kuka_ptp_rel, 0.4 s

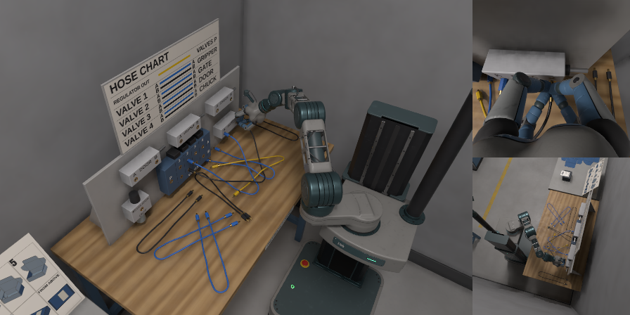R joints 56 86 52 66 -39 26 110, -188 -654 120, 3 -69 -72, -72 48 -49, 8, tips 0 -11 151, 5 0 148, 0 16 154, -15 0 153. Torso joints 580. Base. Camera 967 29 1146, -62 -38 -69, -53 85 1

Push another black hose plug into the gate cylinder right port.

PTP_REL {A1 -1.66, A2 3.24, A3 2.09, A4 1.69, A5 -3.36, A6 -8.89, A7 -2.31}
GRIP(0.0)
